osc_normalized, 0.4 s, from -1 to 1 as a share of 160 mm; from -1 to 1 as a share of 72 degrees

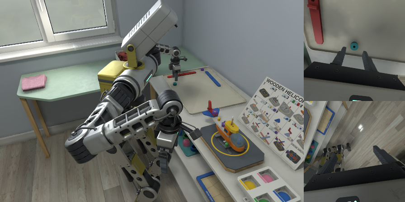R 330 -399 339, 0 0 -100, 0 -100 0, 110. L 85 592 67, 0 0 -100, 54 -84 0, 50. Base. Camera 476 -904 917, -30 77 -57, 94 34 -4

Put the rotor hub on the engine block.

[0.000, 0.000, 0.000, 0.000, 0.000, 0.000, -1.00, -0.001, -0.001, -0.231, 0.000, 0.000, 0.000, 0.10, 0.000, 0.000, 0.000]
